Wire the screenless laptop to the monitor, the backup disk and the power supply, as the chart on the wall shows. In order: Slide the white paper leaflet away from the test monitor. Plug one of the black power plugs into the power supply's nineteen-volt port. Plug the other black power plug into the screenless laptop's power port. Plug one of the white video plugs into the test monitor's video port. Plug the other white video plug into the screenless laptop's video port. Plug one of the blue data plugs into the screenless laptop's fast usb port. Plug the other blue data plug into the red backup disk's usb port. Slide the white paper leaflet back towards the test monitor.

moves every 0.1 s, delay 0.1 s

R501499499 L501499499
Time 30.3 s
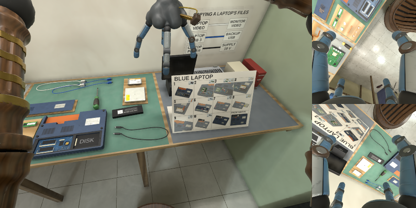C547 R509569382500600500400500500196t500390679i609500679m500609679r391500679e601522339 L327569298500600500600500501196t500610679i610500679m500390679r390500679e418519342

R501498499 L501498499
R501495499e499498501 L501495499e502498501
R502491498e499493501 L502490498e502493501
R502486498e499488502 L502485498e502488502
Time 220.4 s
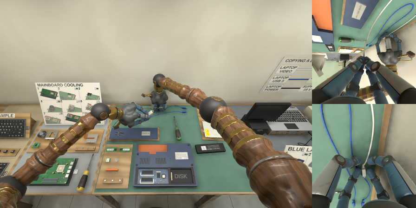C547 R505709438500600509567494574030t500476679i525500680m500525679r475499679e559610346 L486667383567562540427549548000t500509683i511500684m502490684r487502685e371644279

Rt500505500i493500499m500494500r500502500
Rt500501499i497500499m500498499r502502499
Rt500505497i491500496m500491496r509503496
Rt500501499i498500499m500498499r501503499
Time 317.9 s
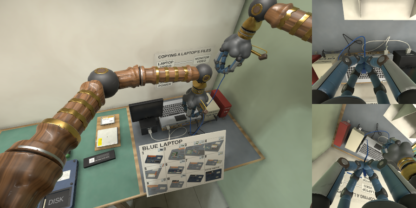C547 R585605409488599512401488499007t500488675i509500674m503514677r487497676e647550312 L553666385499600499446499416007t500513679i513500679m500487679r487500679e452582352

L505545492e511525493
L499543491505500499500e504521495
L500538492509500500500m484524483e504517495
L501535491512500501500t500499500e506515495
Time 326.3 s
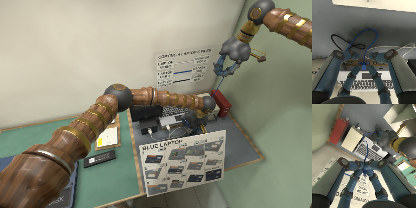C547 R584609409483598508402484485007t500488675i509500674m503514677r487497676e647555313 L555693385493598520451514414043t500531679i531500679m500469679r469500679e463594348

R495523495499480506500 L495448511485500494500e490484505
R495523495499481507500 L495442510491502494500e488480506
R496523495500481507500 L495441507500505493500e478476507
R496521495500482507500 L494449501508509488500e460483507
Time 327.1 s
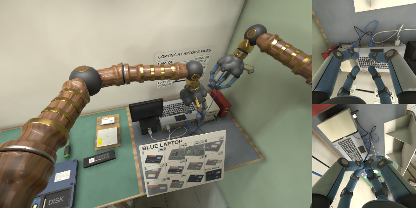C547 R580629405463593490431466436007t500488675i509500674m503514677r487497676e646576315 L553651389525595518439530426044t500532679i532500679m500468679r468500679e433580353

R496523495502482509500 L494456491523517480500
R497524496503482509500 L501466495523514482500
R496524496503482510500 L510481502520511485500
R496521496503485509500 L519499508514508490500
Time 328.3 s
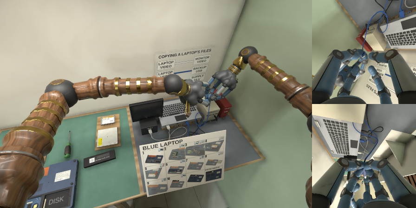C547 R578647402448582476478460411007t500488675i509500674m503514677r487497676e640594317 L562636392564564542442576472044t500532679i532500679m500468679r468500679e414591348

R500500500 L500501501
hold
hold
hold
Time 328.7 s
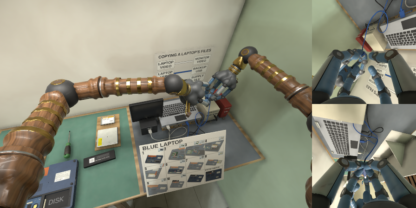C547 R578648402448582476478460411007t500488675i509500674m503514677r487497676e639594317 L562637393564565542442576472044t500532679i532500679m500468679r468500679e414591348

L505504502503499500500t500495500i495500500m500505500r506500500
L512510505505498501500
L517514507505498501500t500494500i495500500m500505500r506500500
L517514508504498501500t500498499i497500499m500503499r503500499
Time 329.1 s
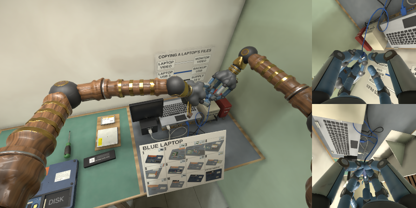C547 R578648402448582476477460411007t500488675i509500674m503514677r487497676e640594317 L565639394563564545441577474037t500528679i529500679m500471679r472500679e417593348

L512512507t500493497i490500496m500510496r510500496e518504502
L506507505t500498499i497500499m500503499r503500499e510502501
L502502501t500494498i492500497m500508497r508500496e506503500
Lt500492496i488499494m500511494r512500494e504502500
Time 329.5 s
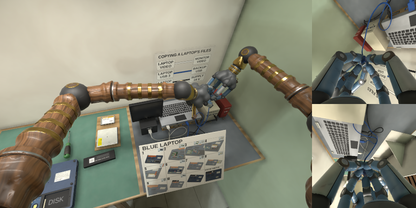C547 R578648402448582476477460411006t500488675i509500674m503513677r487497676e639594317 L570644398562563548441577475024t500522677i523501677m500479677r479500677e423596348

Lt500503502i503498502m500496502r496500502
Lt500506503i506497503
Li511496506m499490505r489500505
Li511496506m500496502r495500502
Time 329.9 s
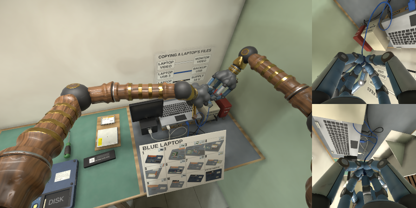C547 R578648402448582476477460411006t500488675i509500674m504513677r487497676e640594317 L571644398561563548441577475025t500522678i518502675m500478677r480500677e424596348

Li509495505m500499501
Lt500494500i500498500m500506500r506500500
Lt500489500i497500499m500512500r512500500
Lt500498499i492500497m500504498r504499498
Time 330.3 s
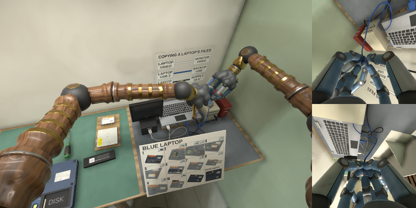C547 R578648402448582476478460411006t500488675i509500674m504513677r487497676e640594317 L571644398561563548441577475029t500523679i527500681m500475679r476501679e424596348

L500499499t500494496i482500493m500511494r512499494
Lt500496500i493499499m500502499r505498499
Lt500496499i494499497m500506498r505499499
Lt500493496i487497492m500514493r511500494
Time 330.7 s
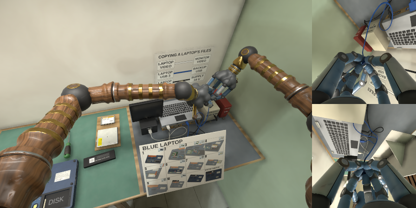C547 R578648402448582476477460411006t500488675i509499674m503513677r487497677e639594317 L571645398562563548441577475013t500516677i521502679m500483677r485500677e424597348

Lt500488491i479497486m500522486r519500487
Li481496488m500521487
Lt500490495i493498496m498517490r513500492
Lt500493497i499499500m498514493r509500495
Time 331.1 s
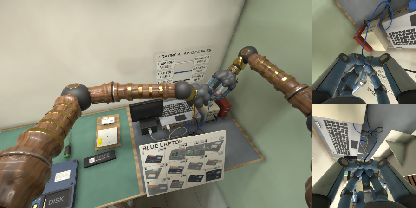C547 R578648402448582476478460411006t500488675i509500674m503513677r487497677e640594317 L571644398562563548441577475010t500514677i511501673m501485677r488500676e424597348

hold
hold
Lt500492495i497500499m497514492
Rt500504498i494500497m497488493r512503493
L497498498
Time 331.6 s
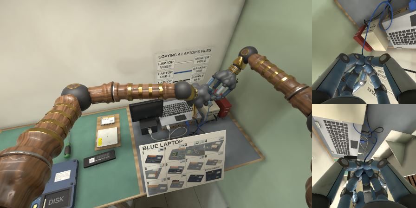C547 R578648402448582476477460411006t500488675i509500674m503513677r487497677e640594317 L571644398562563548441577475011t500515677i512502674m501485678r487500676e424597348

hold
Rt500505497i493500495m497487492r513503492 L498498499t500491495i497500498m497515491r511499493
Rt500507496i491500494m497484491r516503491 Lt500489494i495500497m497517490r513499492
Rt500508496i489500493m497482490r518503490 Lt500488493i493500495m497519488r515499490
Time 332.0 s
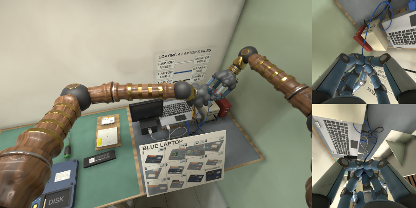C547 R578648402448582476478460411007t500487675i509500674m503514677r487497677e640594317 L571644398562563548441577475011t500515677i512502674m501485678r487500676e424597348

Rt500508495i488500493m497482489r518503489 Lt500487492i492500495m497520487r516499490
R500500499t500503497i495500496m497488492r511503492 Lm496520487
R501501500t500494501i507500501m497501498r498503498 Li493500496
R501502501t500488503i516500504m497510501r489503501
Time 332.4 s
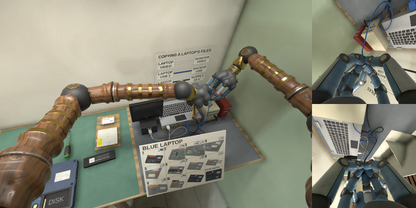C547 R578648402448582476478460411007t500487675i509500674m503514677r486497677e639594317 L571644398562563548441577475010t500515677i511502673m501485677r488500676e424597348

R502502501t500487504i517500505m497511502r489503502
R502501500i518498507m497511503r489502503
R502501500500499500500t500497501i515497506m497509502r496500502 L498498498499499499500
R500502500498497502500i504499502m499503501 L499499498494494495500t500492496i500501500m496514492r509499495
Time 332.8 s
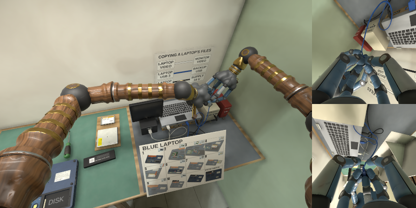C547 R579649403448582476478459411032t500474679i526500679m500525679r474500679e639594318 L570644398562563548441577475010t500515677i511502673m500485677r488500676e424596348

R499503501496495505500i498500500m501499500r501500500 L499499498487487490500
R499504502495493508500i497500499 L499499499480480485500t500491495i499500499m496515491r511499494e505533489
R500505503493492511500 L499499499475474481500t500489493i496500497m496517489r513499492
R500505502493491512500m500499500 L499500499473472479500t500487492i493500496m496519488r515499491e510543482
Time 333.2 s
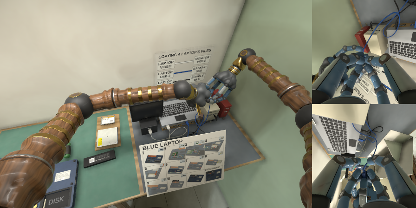C547 R579650404443575466490452413033t500474679i526500679m500526679r474500679e634595323 L570644398562563547464576445011t500515678i512502674m500485677r487501676e424606345

R500505502493491511500 L499500499473472478500t500487492m496520487r516499490
R500504501494493509500 L499499499474472478500e514539480
R498502500496495507500 L499499498474472479500
R499500498498497503500 L500498498473472479500
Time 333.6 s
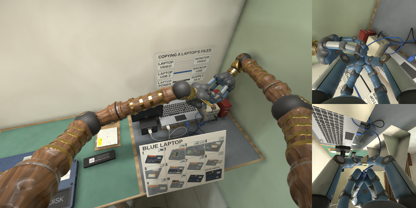C547 R580652405436560452508443418032t500474679i525500679m500526679r474500679e619596333 L570644398562563547517548414010t500515677i511502673m500485677r488501676e429624337

L500499498474473479500e519530480
L499500498479477483500
L499499499484483488500
L499499499492490493500
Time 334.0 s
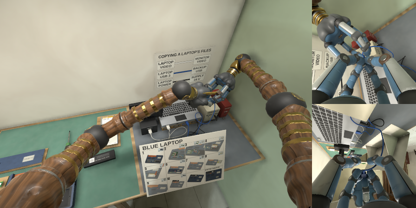C547 R580652405436559450510443419032t500474679i525500679m500526679r474500679e615595336 L570644398562563547557506418010t500515677i511502673m500485677r488501676e436637328

hold
Lt500489493i498501499m495517489r512498492
Lt500491495i501501501m495514492r509498495
hold
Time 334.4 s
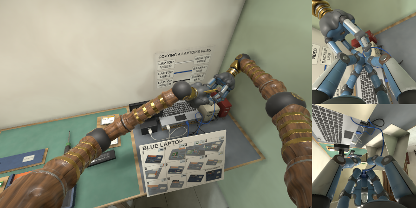C547 R580652405436559450510443419032t500474679i525500679m500526679r474500679e615595336 L570644398561562548562500421010t500515677i512502673m500485677r488501676e438639326

hold
R498498497 Lr510498494
R497498496 L500498498
hold
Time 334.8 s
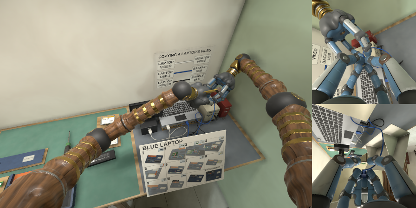C547 R580652405437559450510443419032t500474679i525500679m500526679r474500679e615595336 L571644398561562548561501421011t500515677i513502674m499485677r487501676e438639326

hold
hold
R499497497504502501500t500505500i496500500m500495500r505500500e509499494
R499495497507505501500t500510500i490500500m500489500r511500500
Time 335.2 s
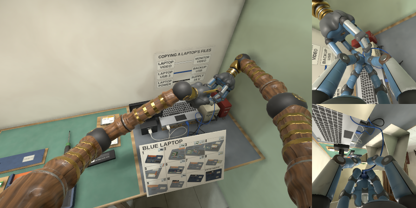C547 R579652405436559451510443418032t500474679i525500679m500526679r475500679e616595336 L571644398561562548561501421011t500515677i513503674m499485677r487501676e438639326

R500495496506504501500t500512500i488500500m500488500r512500500
R499496496t500504498i494500497m500493497r507500497
R497497497t500502499i498500499m500497499r503500499
R495497497t500502499i498500499m499496498r504500498
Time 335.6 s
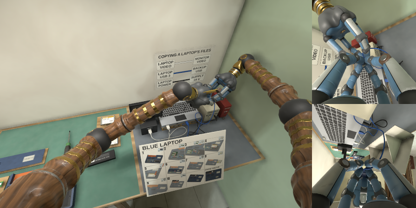C547 R579651405434562458507449414012t500485678i515500678m501516679r484500679e624597330 L571644398561562548561501421011t500515677i513503674m499485677r487501676e438639327

R496497497t500508497i490500496m499488495r512501495
R498497497t500513493i482500490m499481489r519502489
R499497497t500513493i480500488m498478487r521502487
Rt500512493
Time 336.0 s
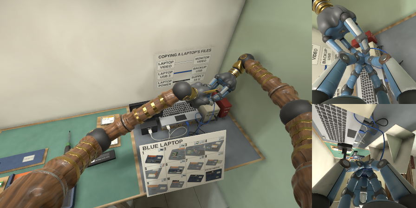C547 R579651404434562458507449414004t500489677i510500676m502512678r488498678e625597329 L571644398561562548561501421011t500515677i513503674m499485677r487501676e438639326

Rm498480487
R498499498 Lm497515491r509498495
hold
hold
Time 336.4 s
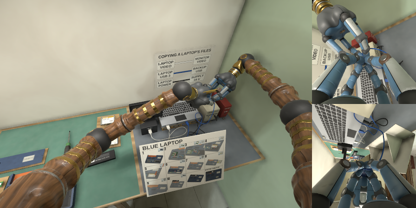C547 R579650404434561458507449414003t500489677i510500676m502512678r488497677e625597329 L571644398561562548561501421011t500515677i513503674m500485677r487501676e438639326

hold
Lt500495498m498508496r505499498
Lt500499500m500501500r501500500
Lt500501500i501500500m500499500r499500500
Lt500502499i502500500m500498499r499500499
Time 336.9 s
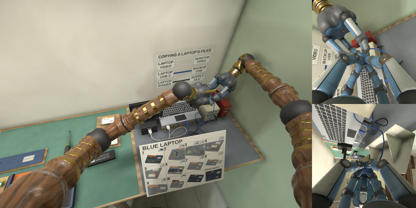C547 R579650404433561458507449414003t500489677i510500676m502512678r488497677e625597329 L571644398561562548561501421013t500516678i513503674m500484678r486501677e438639326

Lt500502499i503500500m500498499r498500499
Lt500503500i504500501m500497500r497500500
Lt500505501i507499502m500494501r492499501
Lt500505501i507498503m500494501r492499502
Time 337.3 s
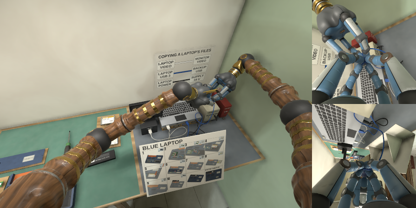C547 R579650404434561458507449414003t500489677i510500676m502512678r488497677e625597329 L571644398561562548561501421018t500519678i516503675m500481677r484501677e438639326

Lt500504501i506498503
Li504498503m500497501
Li503499502r498500501
Lt500501500
hold
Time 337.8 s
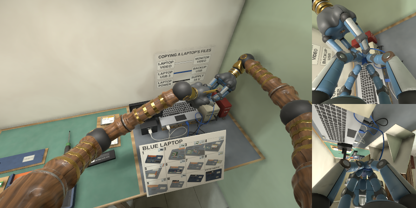C547 R579650404434561458507449414003t500489677i510500676m502512678r488497677e625597329 L571644398561562548561501421029t500524679i524500679m500476679r476500679e438639326

hold
L492493494
L485486489
L478479484e485499500
L472476481500501501500e481497502
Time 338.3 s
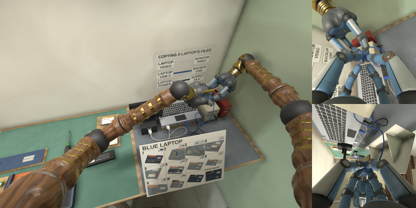C547 R579650404433561457507449414003t500489677i510500676m502512678r488497677e625597329 L567640395561562548561501421030t500525679i524500679m500476679r476500679e436640325

L464476483503506507500e475490506
R499499498500501499500 L456480486507513514500e468480512
R501502498498506494500 L449484490511519520500e459470516
R503506498496512489500 L444488492512524524500e455462518
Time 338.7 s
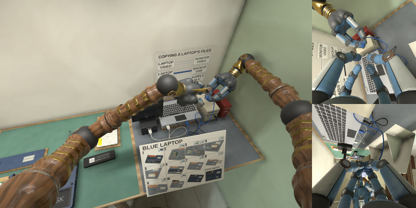C547 R579651404434562458505448415003t500489677i510500676m502512678r488497677e626597329 L550631388559566546550515415030t500525679i524500679m500476679r476500679e425637327

R506509497495518484500 L441489494512527526500e454456517
R508511496495523480500 L441489494511528526500e454455513
R509512496495526480500 L441489494510529525500e456455509
R509513496496528481500 L441489494509530524500e457455505
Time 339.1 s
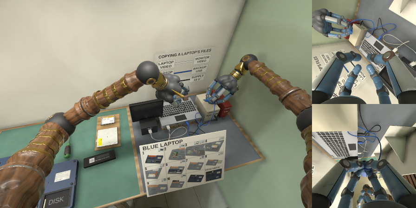C547 R582656403442576471467445423003t500489677i510500676m502512678r488498677e635597321 L526627385548578539503543410030t500525679i524500679m500475679r476500679e404621332

R508513497497529482500 L441490494508531524500e459457501
R508512497498529484500 L441490494506532523500e463458498
R506510497499525488500 L441490495505533522500e465460495
R505508497500519492500 L441490495504533520500e467462492
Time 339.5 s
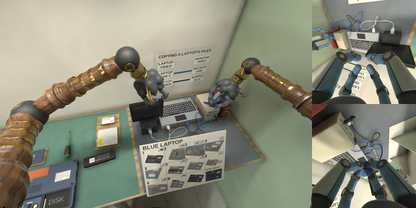C547 R587663403454588490426456449003t500489677i510500676m503512678r488498677e646595310 L500624382536589530448545427030t500525679i524500679m500475679r476500679e385603332

R502504498500510495500 L441490495503534519500
L441490495502534519500
R498498500500500500500 L441490494501532517500
R499498499 L441490494499529514500e474475483
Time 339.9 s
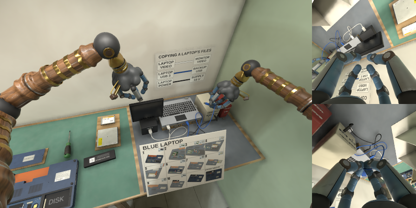C547 R588665403459591496417461459003t500489677i510500676m503512678r488498677e649594307 L475620380523595520410528466030t500525679i524500679m500475679r476500679e371589327

L441490494499523511500e473481479
L442491494499516508500e474489476
L452493494499510505500e476485477
R499499499 L464494496499507504500e481474482
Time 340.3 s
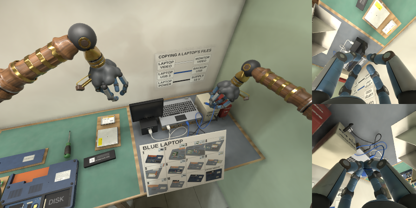C547 R588664403459591496418461459003t500489677i510500676m503512678r488498677e649594306 L450616377515598513401515495030t500525679i524500679m500475679r476500679e358582316

L480496497e489479490
Le497490498
hold
hold
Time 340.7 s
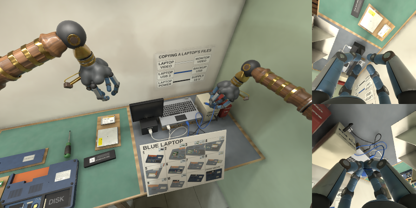C547 R588664404459591496418461459003t500489677i510500676m503512678r488498677e649594307 L443615377513598512401513500030t500525679i524500679m500475679r476500679e352574310

hold
hold
hold
R500499500 L499500499
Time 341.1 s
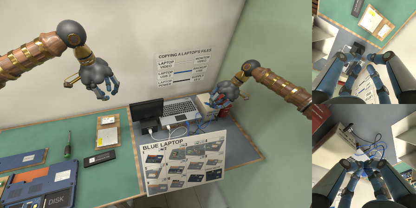C547 R588664403459591496418461459003t500489677i510500676m503512678r488498677e649594307 L443615377512599512401512500030t500525679i524500679m500475679r476500679e352573310

L499500499500501500500
hold
hold
hold
Re494512502
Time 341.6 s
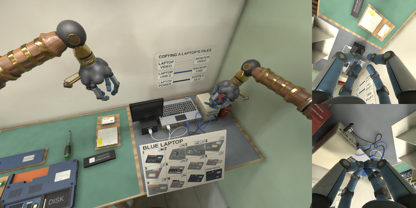C547 R588664404459591496418461459003t500489677i510500676m503512678r488498677e649594307 L443615377512599512401512501030t500525679i524500679m500475679r476500679e352574310

Re490524501
Re488528500
Re486528502
Re485527503
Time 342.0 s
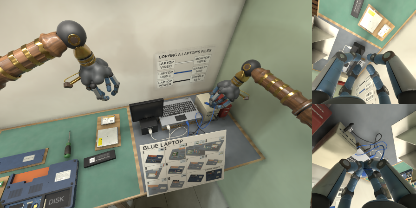C547 R588664404458591496418460459003t500489677i510500676m503512678r488498677e647603306 L443615377512599512401512501030t500525679i524500679m500475679r476500679e352574310

Re484526503
Re483525503
Re482524504
Re481523505
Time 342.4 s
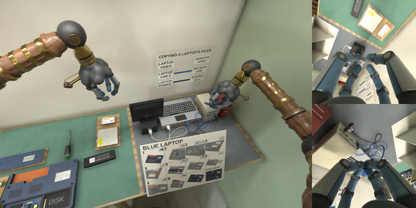C547 R589664404458591496418460459003t500489677i510500676m503512678r488498677e641614305 L443615377512599512401512501030t500525679i524500679m500475679r476500679e352574310

Re480521505
Re483516505
hold
hold
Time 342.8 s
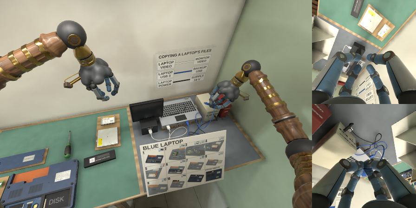C547 R588665404458591496418460459003t500489677i510500676m503512678r488498677e634624306 L443615377512599512401512501030t500525679i524500679m500475679r476500679e352574310

hold
R511504497500507497500
R524510495500516494500
R536515493502524492500
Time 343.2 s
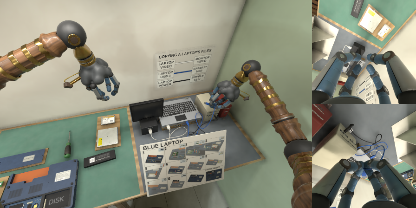C547 R590665404460592497415462463003t500489677i510500676m503512678r488498677e634625305 L443615377512599512401512501030t500525679i524500679m500475679r476500679e353574310

R544518492503529491500
R549520492504532491500
R549521492505533492500
R547522493506533494500
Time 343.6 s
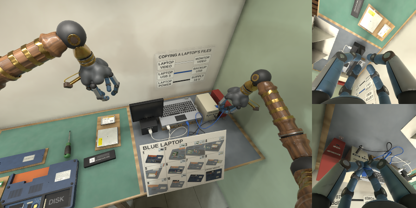C547 R609674402474596515403474500003t500489677i510500676m503512678r488498677e637633291 L443615377512599512401512501030t500525679i524500679m500475679r476500679e352574310

R543523494507531495500
R532527495506522496500e491520478
R519530497504513497500e491515486
R508532500
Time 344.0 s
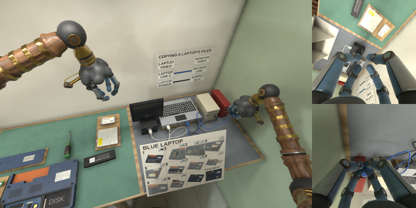C547 R628684400490595531411478539003t500489677i510500676m503512678r488498677e634644277 L443615377512599512401512501030t500525679i524500679m500475679r476500679e352574311

R501531501
R498526501
R499519501
R499509499
